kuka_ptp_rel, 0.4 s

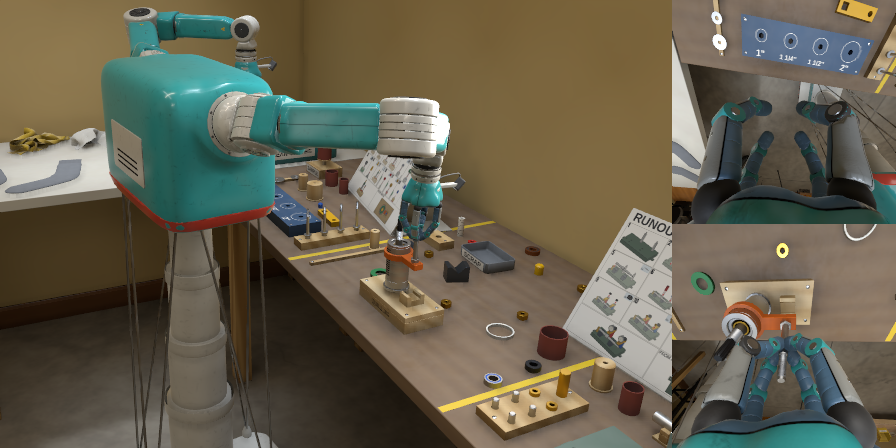R joints 66 91 -76 123 -86 71 9, 354 -378 203, -2 6 -100, -81 -59 -2, 3, tips 0 -8 122, 7 0 122, 0 9 122, -9 0 123. L joints 70 97 -58 122 -74 90 0, 351 396 324, 0 0 -100, 73 -68 0, 40, tips 0 27 123, 26 0 123, 0 -26 123, -27 0 123. Torso joints 543. Base. Camera -548 -1395 771, 52 76 -38, 83 -55 3

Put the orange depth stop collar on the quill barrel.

R: PTP_REL {A1 -4.07, A2 -2.92, A3 -1.87, A4 -1.60, A5 -4.97, A6 -3.89, A7 0.93}
R: GRIP(0.0)
R: SET_middle({middle_x -0.5, middle_y -0.1, middle_z -1.0})
L: GRIP(40.0)
